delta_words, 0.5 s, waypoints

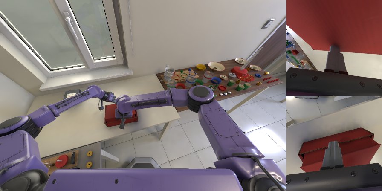R -136 605 273, -20 98 3, -96 -19 -20, 0. L -193 632 427, 57 81 13, -79 49 38, 0. Base. Head 0 52. Camera 730, 0 78 62, 100 0 0

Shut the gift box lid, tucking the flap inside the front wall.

R right 44 up 41 away 65 tipnear 6 ccw 1 tipleft 11 L right 1 down 7 near 3 tipnear 1 tipleft 1 B500500500 E500500
